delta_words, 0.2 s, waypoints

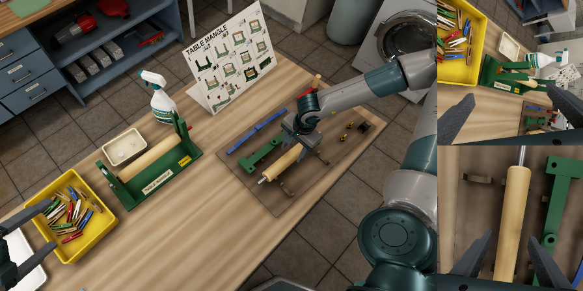R 234 907 477, 0 100 0, -64 -1 77, 64. L -455 695 166, 25 62 74, 20 -79 59, 128. Base. Camera 994, -3 87 49, 100 4 0

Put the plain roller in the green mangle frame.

R down 16 L right 0 B500500500
